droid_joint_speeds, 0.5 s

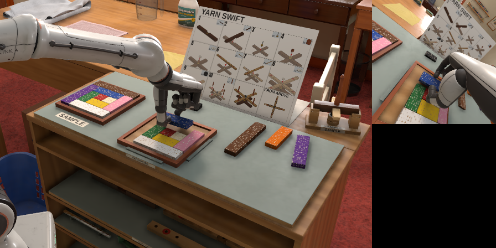R joints -23 -2 113 11 38 -41, 558 283 913, 4 2 -100, 76 65 4, 16, tips 24 40 155, 25 90 157, 9 64 89, -15 61 79, -31 59 73. Torso joints 332. Base. Camera 287 -770 1563, 24 82 -52, 96 -27 1

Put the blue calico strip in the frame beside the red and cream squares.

[0.01, 0.01, 0.01, 0.04, 0.00, -0.05, 0.99, 0.000, 0.000, 0.000, 0.000, 0.000, 0.000, 0.000, 0.000, 0.000, 0.000, 0.000, 0.000, 0.000, 0.000, 0.000, 0.000, 0.000, 0.000, 0.000]
